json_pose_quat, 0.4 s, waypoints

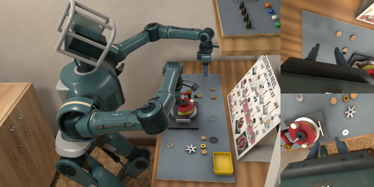R 391 -2 141, 1 1 -100, -1 -100 -1, 50. L 532 347 103, -1 -1 -100, 0 -100 1, 50. Base. Camera 452 -965 976, -17 78 -60, 99 13 -11
{"right": {"position": [0.391, -0.002, 0.141], "rotation": [0.003, -1.000, 0.004, -0.004], "gripper": 0.050}, "left": {"position": [0.532, 0.347, 0.103], "rotation": [0.006, 1.000, 0.002, -0.003], "gripper": 0.050}, "base": [0.000, 0.000, 0.000]}

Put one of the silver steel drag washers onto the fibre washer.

{"right": {"position": [0.362, -0.096, 0.068], "rotation": [0.001, -1.000, 0.004, -0.001]}, "left": {"position": [0.532, 0.347, 0.104]}}
